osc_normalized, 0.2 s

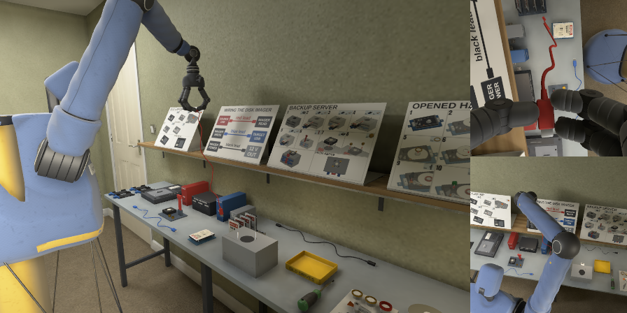R 629 16 597, 0 0 -100, -100 -7 0, 13, tips 0 -21 159, 15 11 161, -15 17 161. Base. Camera 143 -1267 621, 47 86 -18, 87 -48 -3

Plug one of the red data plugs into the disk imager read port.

[-0.017, 0.061, -0.015, -0.011, 0.002, 0.102, 1.00, 0.000, 0.000, 0.000, 0.000, 0.000, 0.000, 0.000, 0.000, 0.000, 0.000, 0.000, 0.000]
